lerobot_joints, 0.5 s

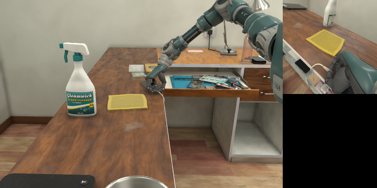R joints -25 111 -22 85 2 44 107, 421 -461 339, -13 36 -92, 94 34 -1, 0, tips 19 37 106, 19 53 105, 6 45 62, -10 43 55, -22 42 51. Torso joints 547. Camera 460 655 759, 3 -94 -35, -100 -3 0
{"j1.pos": -24.8, "j2.pos": 111.3, "j3.pos": -22.3, "j4.pos": 84.5, "j5.pos": 2.3, "j6.pos": 44.5, "j7.pos": 106.6, "grip.pos": 0, "thumb_x.pos": 18.8, "thumb_y.pos": 37.3, "thumb_z.pos": 106.0, "index_x.pos": 19.4, "index_y.pos": 52.7, "index_z.pos": 105.4, "middle_x.pos": 6.4, "middle_y.pos": 45.3, "middle_z.pos": 62.2, "ring_x.pos": -10.1, "ring_y.pos": 43.2, "ring_z.pos": 55.5, "little_x.pos": -21.9, "little_y.pos": 41.6, "little_z.pos": 50.7, "t1.pos": 546.9}

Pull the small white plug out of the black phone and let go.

{"j1.pos": -18.9, "j2.pos": 115.9, "j3.pos": -27.4, "j4.pos": 96.2, "j5.pos": 1.2, "j6.pos": 28.5, "j7.pos": 103.6, "grip.pos": 0, "thumb_x.pos": 18.8, "thumb_y.pos": 46.1, "thumb_z.pos": 100.1, "index_x.pos": 20.3, "index_y.pos": 45.7, "index_z.pos": 102.5, "middle_x.pos": 6.4, "middle_y.pos": 45.3, "middle_z.pos": 61.2, "ring_x.pos": -10.1, "ring_y.pos": 44.2, "ring_z.pos": 54.5, "little_x.pos": -21.3, "little_y.pos": 42.2, "little_z.pos": 50.1, "t1.pos": 547.4}
